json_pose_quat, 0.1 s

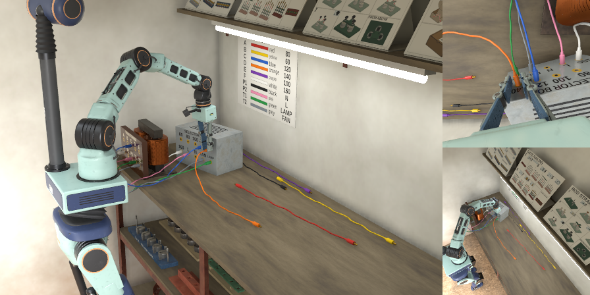R 592 298 135, 8 2 -100, -27 96 0, 24. Base. Camera -510 -1988 966, 43 84 -31, 89 -46 -1
{"arm": {"position": [0.592, 0.298, 0.135], "rotation": [0.041, -0.134, 0.990, 0.005], "gripper": 0.024}, "base": [0.000, 0.000, 0.000]}

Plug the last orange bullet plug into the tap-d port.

{"arm": {"position": [0.580, 0.280, 0.154], "rotation": [0.041, -0.108, 0.993, 0.004]}}
